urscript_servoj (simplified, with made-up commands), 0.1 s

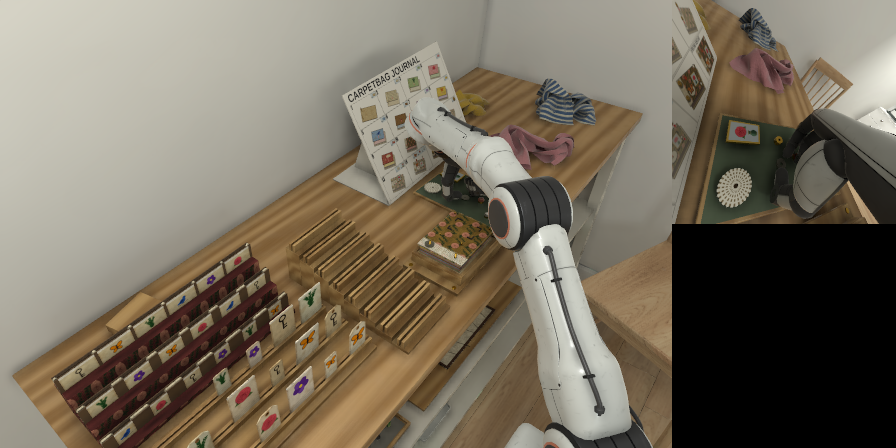R joints 35 46 58 -66 93 69, 565 -523 811, -1 0 -100, -54 -84 0, 9, tips 24 45 155, 25 89 157, 9 61 105, -15 58 94, -30 55 85. Torso joints 326. Base. Camera 92 474 1634, 52 -56 -65, -75 -66 -3
servoj([0.6192, 0.7974, 1.0201, -1.1465, 1.6150, 1.2022])
rq_move(238)
set_thumb([0.024, 0.045, 0.155])
set_index([0.025, 0.089, 0.157])
set_middle([0.009, 0.061, 0.105])
set_ring([-0.015, 0.058, 0.094])
set_little([-0.030, 0.055, 0.085])
set_torso([0.326])
set_base([0.000, 0.000, 0.0000])

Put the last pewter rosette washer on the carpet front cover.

servoj([0.6187, 0.8009, 1.0304, -1.1443, 1.6000, 1.2182])
set_thumb([0.024, 0.044, 0.155])
set_index([0.025, 0.088, 0.157])
set_ring([-0.014, 0.057, 0.093])
set_little([-0.030, 0.056, 0.084])
set_base([0.000, 0.000, -0.0001])
